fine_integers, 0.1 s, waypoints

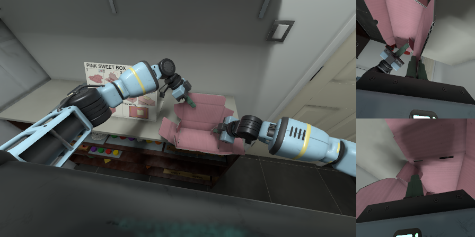R 520 -125 892, 46 35 -81, -89 20 -42, 0. L 579 8 1006, -10 -65 -76, 99 -1 -12, 3. Base. Head 9 49. Camera 119 13 1419, 65 10 -75, 15 -99 0
52039,-12500,89164,-16764,18865,-684,0,57871,787,100608,18216,18799,-7970,261,0,0,0,1512,8498

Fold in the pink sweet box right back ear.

50212,-13790,91164,-16781,18785,-642,0,57709,562,100598,18200,18747,-7981,0,-2,-11,-1,1445,8481
